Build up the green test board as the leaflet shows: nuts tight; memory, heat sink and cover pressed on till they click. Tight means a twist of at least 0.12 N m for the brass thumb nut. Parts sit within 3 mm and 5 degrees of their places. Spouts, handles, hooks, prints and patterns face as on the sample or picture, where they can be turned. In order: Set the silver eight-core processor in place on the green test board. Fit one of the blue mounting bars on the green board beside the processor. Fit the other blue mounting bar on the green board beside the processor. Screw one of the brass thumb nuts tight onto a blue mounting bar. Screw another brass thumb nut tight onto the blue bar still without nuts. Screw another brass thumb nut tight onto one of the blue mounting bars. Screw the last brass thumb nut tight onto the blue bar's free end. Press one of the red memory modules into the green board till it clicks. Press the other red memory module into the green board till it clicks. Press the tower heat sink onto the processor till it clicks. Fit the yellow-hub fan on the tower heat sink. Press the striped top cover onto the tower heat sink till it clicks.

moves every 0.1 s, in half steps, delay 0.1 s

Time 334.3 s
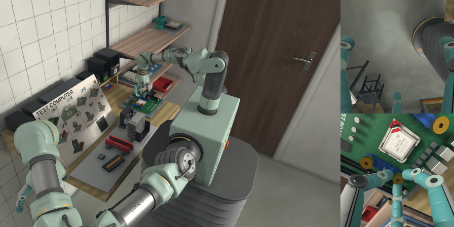C537 R485743612500600500402500519020t500482646i516509647m485509647e542658578 L436679371500600500510500599142t500582647i571459647m429459647e473643315

R502494499500354500500i501500500m497502500
R502496499500354500500t500499500m498501499
R502496499500354500500
R501496497500352500500
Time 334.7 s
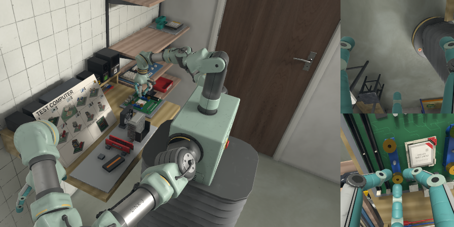C537 R485743612500600500413500450023t500481646i517510647m483510647e542657578 L436679371500600500510500599142t500582647i571459647m429459647e473643315

R501496497501352502500
R501496497501352502500
R502498499501352502500
R502498499500352500500
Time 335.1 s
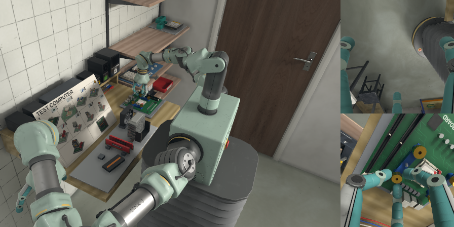C537 R485742612500600500478500402023t500481646i517509647m483510646e542657578 L436679371500600500510500599142t500582647i571459647m429459647e473643315

R502498499502352499500
R502498499502352499500i501501500
R504496499500352500500
R504496499500352500500
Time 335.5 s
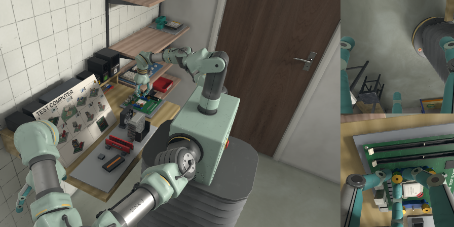C537 R485743612500600500566500425024t500481646i517510647m483510646e542658578 L436679371500600500510500599142t500582647i571459647m429459647e473643316

R504496499500354500500e491496499
R502496499501354502500
R502496499501352502500
R502498499500352500500
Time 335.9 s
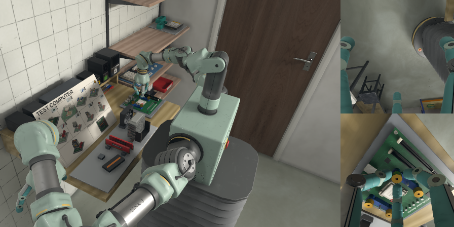C537 R485742612500600500599500487024t500481646i517510647m483510646e542657578 L436679371500600500510500599142t500582647i571459647m429459647e473643316

R502498499500352500500
R501498497500352500500
R501498497500352500500
R504498499500352500500
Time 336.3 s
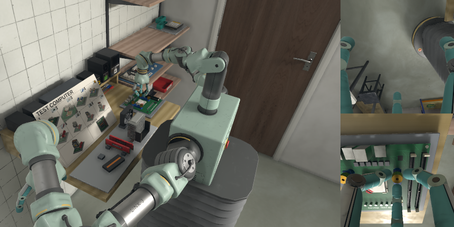C537 R485742612500600500570500572024t500481646i517510647m483510646e542657578 L436679371500600500510500599142t500582647i571459647m429459647e473643316

R504500499500352500500
R504500499500354500500
R502502499500354500500
R502502499500360500500
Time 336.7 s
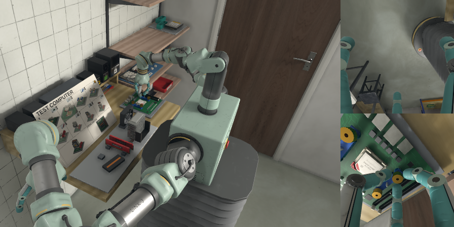C537 R485743612500600500494500600024t500481646i517510647m483510646e542657578 L436679371500600500510500599142t500582647i571459647m429459647e473643316

R502500499500398500500
R501498497501442502500
hold
hold
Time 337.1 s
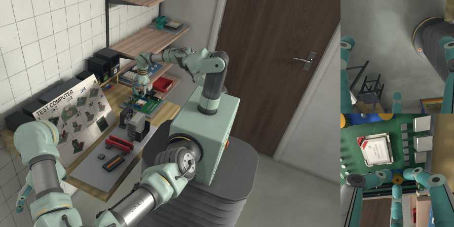C537 R485743612500600500452500588024t500481646i517510647m483510646e542658578 L436679371500600500510500599142t500582647i571459647m429459647e473643316

hold
hold
R502498499500504500500t500504500i496497500m504498500
R502498499499514498500
R502498499499552498500t500504500i496497500m504498500
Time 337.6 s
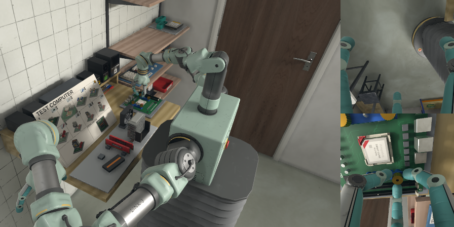C537 R485743612499600500452500588020t500483646i516509647m484509646e542658578 L436679371500600500510500599142t500582647i571459647m429459647e473643315

R501496497500594500500t500504500i495498500m504498500e489496498
R502496499500626500500t500499500i499500500m504498500
R504496499500640500500t500502499i496499498m503498498
R504498499500646500500t500505497i492496495m507495496
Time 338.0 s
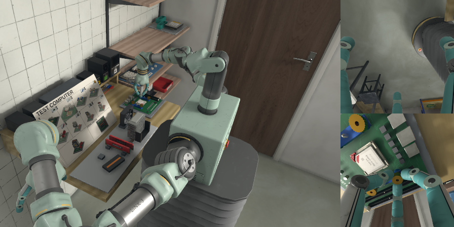C537 R485743612500600500511500599016t500484647i515507647m487508647e541657578 L436679371500600500510500599142t500582647i571459647m429459647e473643315

R503498497500648500500t500509496i487494493m510494494
R504498499500648500500m510493494
R504496499500648500500
R504496499500648500500
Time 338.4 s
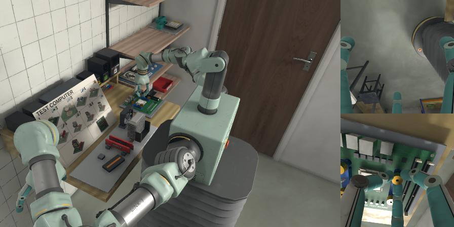C537 R485743612500600500580500559014t500485646i514507646m488508646e541658578 L436679371500600500510500599142t500582647i571459647m429459647e473643315

R504496499500646500500
R501496497500646500500
R501496497500648500500e491496499
R501496497500648500500
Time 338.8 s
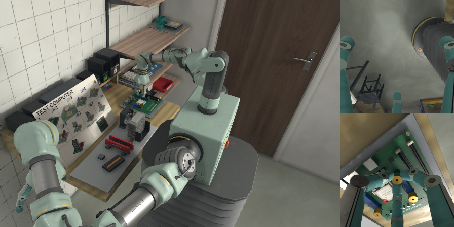C537 R485744612500600500598500481014t500485646i513507646m488507646e542658578 L436679371500600500510500599142t500582647i571459647m429459647e473643315

R501496497500648500500
R501496497500648500500
R504496499500648500500
R504496499500646500500
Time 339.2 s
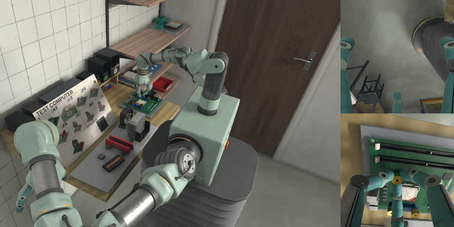C537 R485744612500600500561500421014t500485646i513507646m488507646e541657578 L436679371500600500510500599142t500582647i571459647m429459647e473643316

R504496499500646500500
R502496499500648500500
R502496499500648500500
R502496499500648500500t500507497i490496495m508494495
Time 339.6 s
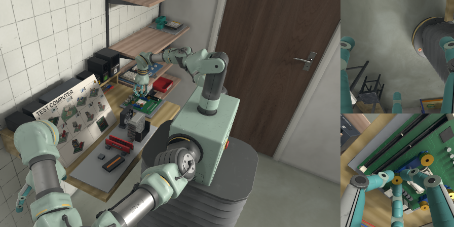C537 R485744612500600500473500404014t500485646i513507646m487507646e542658578 L436679371500600500510500599142t500582647i571459647m429459647e473643316

R502496499500648500500t500508496i489495494m509493494
R502496499500648500500
R502496499500648500500m510493494e490498497
R502496499500646500500
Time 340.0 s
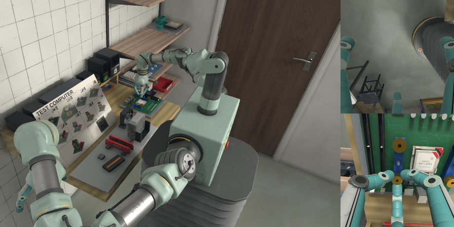C537 R485744612500600500411500455013t500486646i513507646m487507646e542658578 L436679371500600500510500599142t500582647i571459647m429459647e473643316

R502496499500646500500
R504496499500648500500
R504496499500640500500
R504496499500602500500
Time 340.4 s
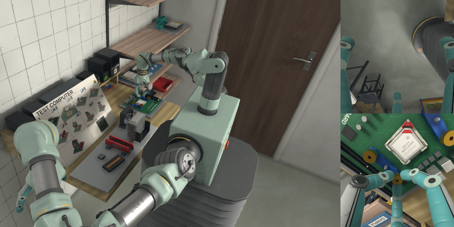C537 R485744612500600500406500534014t500486646i513507646m487507646e541658578 L436679371500600500510500599142t500582647i571459647m429459647e473643316

hold
R504496499501522502500
hold
hold
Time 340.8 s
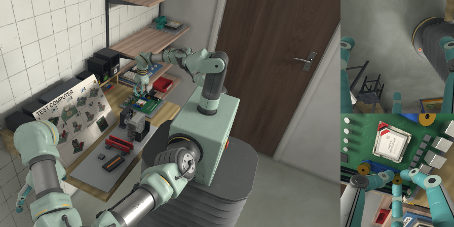C537 R485744612500600500417500556014t500486646i513507646m487508646e542658578 L436679371500600500510500599142t500582647i571459647m429459647e473643316

R502496499500500500500
hold
hold
Rt500506498i491495496m508494496
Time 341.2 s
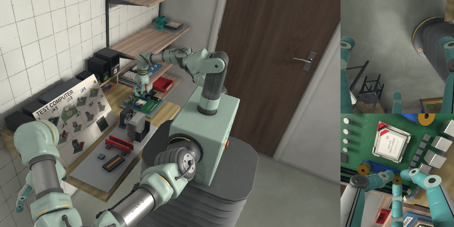C537 R485744612500600500417500556014t500486646i513507646m487508646e542658578 L436679371500600500510500599142t500582647i571459647m429459647e473643316

R504496499500498500500t500503499i495498498m504497498
R504496499500496500500t500500499i499500500m501500500
R504496499500470500500t500499500i501501500m499501500
R502494499500426500500t500497500i502501500m498501500
R502492499500386500500t500498500
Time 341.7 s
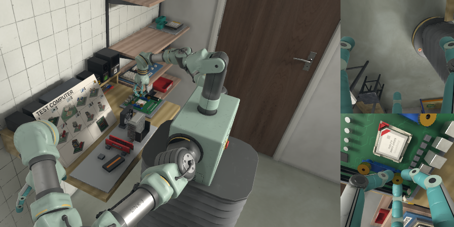C537 R485743612500600500413500549017t500484646i515508647m486509647e542658578 L436679371500600500510500599142t500582647i571459647m429459647e473643316

R501492497500364500500i501500499
R501492497500356500500m499500500
R501494497500354500500t500499500i501501500
R502496499500352500500
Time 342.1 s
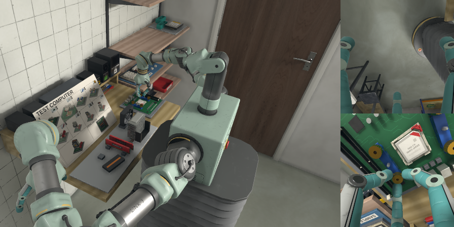C537 R485743612500600500403500478020t500482646i516509646m485509646e542658578 L436679371500600500510500599142t500582647i571459647m429459647e473643316

R502498499500352500500m499501500e490496497
R502498499500352500500t500499500
R501496497500352500500
R503498497500352500500t500499501
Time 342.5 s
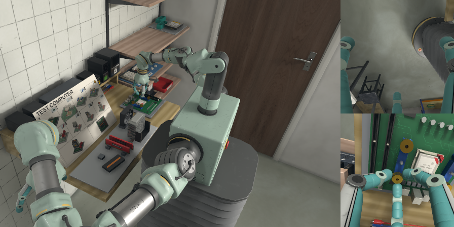C537 R485743612500600500451500413022t500481646i516509647m484510646e541657578 L436679371500600500510500599142t500582647i571459647m429459647e473643316

R503498497501352502500
R504498499501352502500
R502496499500352500500
R502498499500352500500
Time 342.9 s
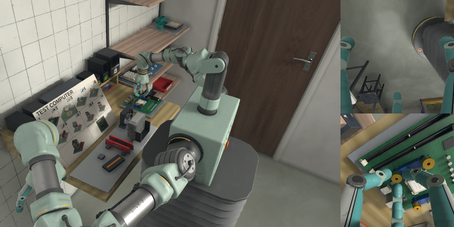C537 R485743612500600500521500402022t500480647i516509646m484510646e542657578 L436679371500600500510500599142t500582647i571459647m429459647e473643316

R502496499500352500500
R502498499500352500500
R502500499500352500500
R504502499500352500500
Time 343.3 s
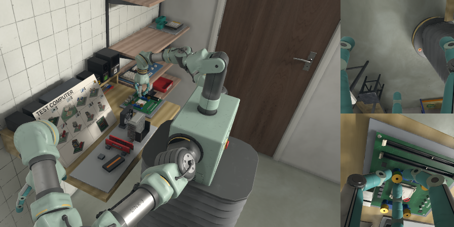C537 R485743612500600500591500459022t500480647i516509647m484510646e541658578 L436679371500600500510500599142t500582647i571459647m429459647e473643316

R504502499501352502500
R502502499501376502500
R502500499500420500500
R501498497500462500500
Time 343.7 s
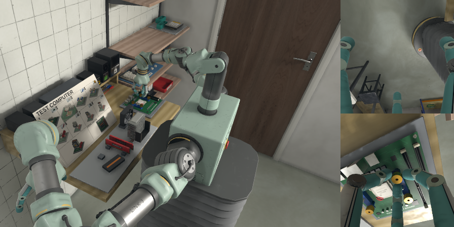C537 R485743612500600500596500528022t500480647i516509647m484510646e542658578 L436679371500600500510500599142t500582647i571459647m429459647e473643316

Rm500501500
hold
hold
R503498501500504500500t500505500i496498500m503500501
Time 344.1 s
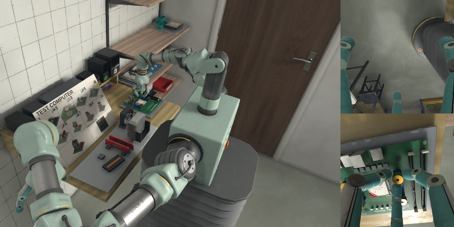C537 R485743612500600500590500543022t500480647i516509647m483508646e542658578 L436679371500600500510500599142t500582647i571459647m429459647e473643316

R502498499500514500500t500506500m504499501e490496497
R502498499500552500500t500506500i495497500m504499500
R504498499500594500500t500501500i499500500m505498500
R504498499500628500500t500503499i498499499m502499499
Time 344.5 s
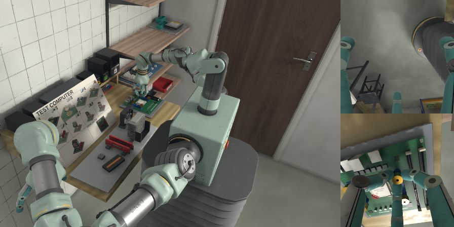C537 R485743612500600500598500521016t500484648i514508648m486508647e541657578 L436679371500600500510500599142t500582647i571459647m429459647e473643316

R504498499500642500500t500506497i493496497m506496497
R504500499500646500500t500510495i489494494m509494494
R504498499500648500500t500511495i487494493m511493494
R504498499500648500500t500509496i489496494m509494495
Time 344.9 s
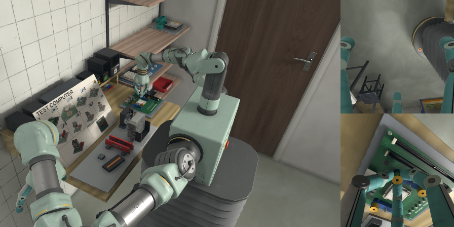C537 R485744612500600500583500445013t500485647i514506647m488508646e541658578 L436679371500600500510500599142t500582647i571459647m429459647e473643316

R504498499500648500500t500508497i491497496m507495496
R504498499500648500500i491498496e493500498
R504498499500650500500i489498496m506493496
R504498499500650500500t500509496i488498495m507492495
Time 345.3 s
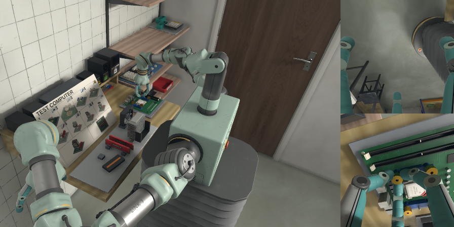C537 R485744612500600500515500401014t500485647i514506647m489509646e542658578 L436679371500600500510500599142t500582647i571459647m429459647e473643316

R504498499500644500500t500510495i486497494m508490494
R504498499500480500500i485499494m507488494
Ri484500494m506487495
R503496497500416500500i484501494m505486495
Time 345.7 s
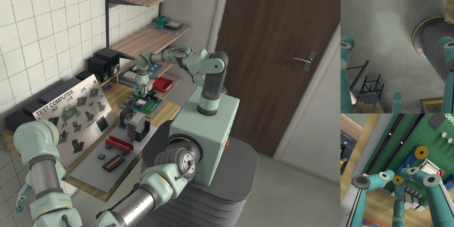C537 R485744612500600500481500402013t500486647i514506647m489510646e542658578 L436679371500600500510500599142t500582647i571459647m429459647e473643316

Ri485499493
hold
R502498499500498500500t500512494i486495493m511488492
R502496499500512500500t500514493i484493491m514487490
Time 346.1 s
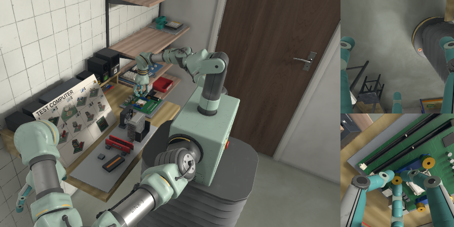C537 R485744612500600500503500400013t500486647i512508646m487507647e542658578 L436679371500600500510500599142t500582647i571459647m429459647e473643316

R502496499500526500500m515487490
R502496499500538500500
R502496499500542500500m514486490
R502496499500544500500
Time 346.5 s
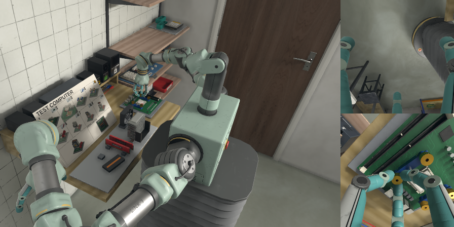C537 R485744612500600500489500401013t500486647i513507646m488509646e542658578 L436679371500600500510500599142t500582647i571459647m429459647e473643316

R502496499500544500500
R502496499500544500500i481496491m512484490
R504496499500542500500
R504496499500534500500
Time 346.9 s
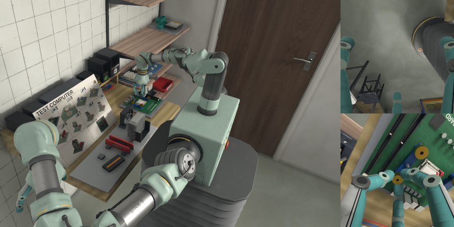C537 R485744612500600500465500406013t500486647i514505647m489509646e541658578 L436679371500600500510500599142t500582647i571459647m429459647e473643316

R503498497500526500500i479497490m511483490
R503498497500518500500
R503496497500516500500
R501496497500496500500t501514493i479499490
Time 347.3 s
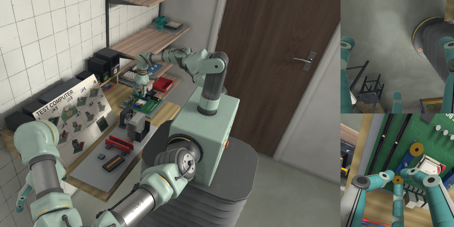C537 R485744613500600500452500412013t500486647i514505647m489509646e541658578 L436679371500600500510500599142t500582647i571459647m429459647e473643316

Rt501514493i478499490m510482490
hold
hold
hold
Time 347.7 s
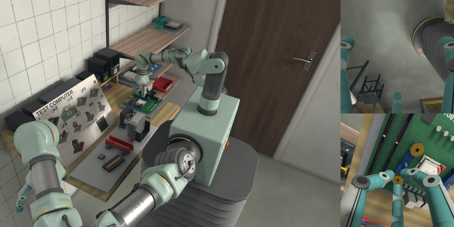C537 R485744613500600500455500411013t500486647i514505647m488507646e541658578 L436679371500600500510500599142t500582647i571459647m429459647e473643316

Rt501509496i487497494m509491495
Rt500502499i496500499m502498499
Rt500499500i501501500m499501500
Rt500498500i501502500m498501500
R504498499t500497500i502503500m497501500
Rt500497500i502503500m497501500
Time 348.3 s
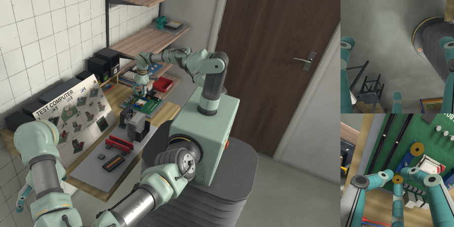C537 R485743612500600500455500411017t500483647i516506647m487509647e541658578 L436679371500600500510500599142t500582647i571459647m429459647e473643316

hold
Ri500501500
Ri499501500m499500500
Rt500500499m499500500
Rm499500500
Ri500501500
hold
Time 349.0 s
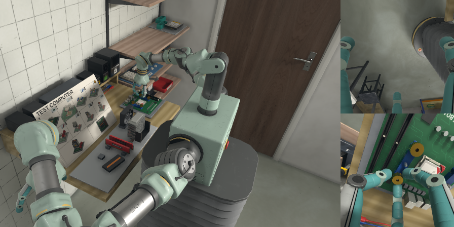C537 R485744613500600500455500411023t500481646i517509647m484510647e541658578 L436679371500600500510500599142t500582647i571459647m429459647e473643316

hold
R502480493t500496500i503502500m497502500
R500464483
R494450451
R487446417
R481444389m499500500
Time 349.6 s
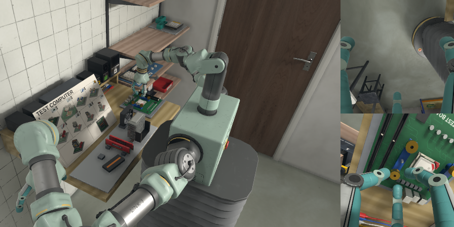C537 R484740610500600500455500411029t500477646i520511647m481511647e543655579 L436679371500600500510500599142t500582647i571459647m429459647e473643316

R480444377500498500500
R478442371
R479442369
R478444369498498501500
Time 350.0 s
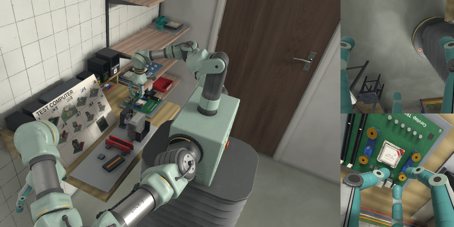C537 R480730589500600501455500411030t500477646i520511647m480511647e547647579 L436679371500600500510500599142t500582647i571459647m429459647e473643316

R479448369e474464489
R479452367
R479458367500498500500
R478464365
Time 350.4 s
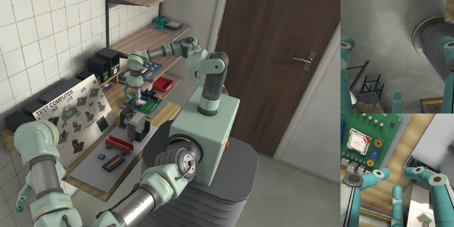C537 R477722570499600500456500410030t500477646i520511647m480511647e545643578 L436679371500600500510500599142t500582647i571459647m429459647e473643316

R477470363499496498500
R477474363
R479476362
R479476362498498501500e420480460
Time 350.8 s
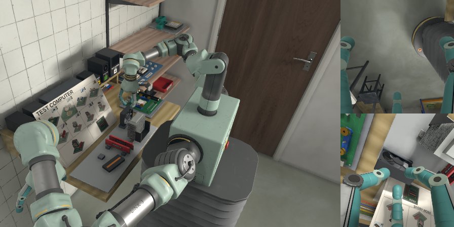C537 R472717545500600501457501410030t500477646i520511647m480511647e532638573 L436679371500600500510500599142t500582647i571459647m429459647e473643316

R479478362
R477486363498498501500
R477500363
R479528373498498501500
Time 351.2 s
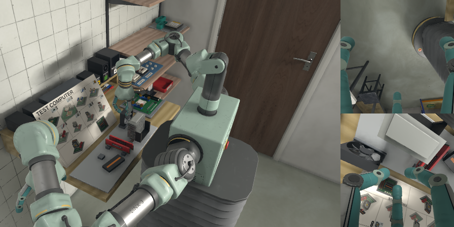C537 R468714523500600501458501409030t500477646i520511647m480511647e518636565 L436679371500600500510500599142t500582647i571459647m429459647e473643316

R481556383
R485582399498498501500
R488596414
R492590441e442562456
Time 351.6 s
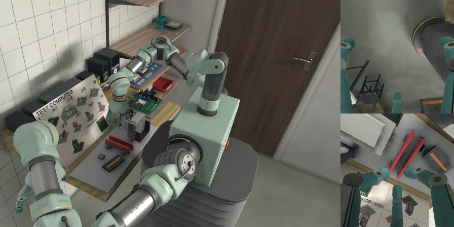C537 R465724504500600500459500409030t500477646i520511647m480511647e504644556 L436679371500600500510500599142t500582647i571459647m429459647e473643316

R496572463
R500544483
hold
hold
